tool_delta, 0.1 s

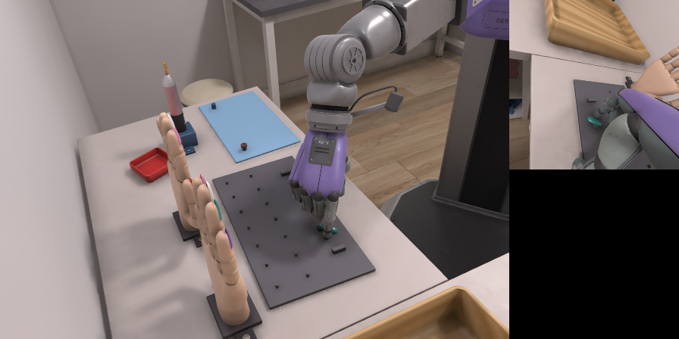R 70 487 505, 7 99 15, -37 17 -92, 43, tips 16 5 121, 16 89 121, 6 37 87, -8 32 78, -18 33 70. Base. Camera 1312, -7 61 79, 99 11 0

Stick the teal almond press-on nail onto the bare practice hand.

R490502501501500500501t500500500i500501500m500500500r500500500l500500500 B500500500
